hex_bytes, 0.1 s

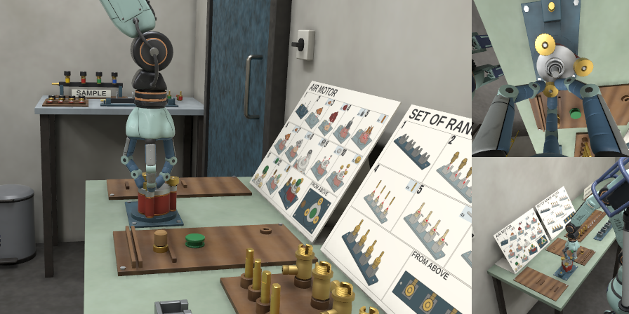R -154 289 1042, 0 100 0, 93 0 -36, 18, tips 0 -17 145, 17 6 145, -12 11 145. Base. Camera 364, 1 22 98, 100 -4 0

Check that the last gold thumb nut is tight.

8008008007F37FE86ADD78008008008008008007F47F4805800800800
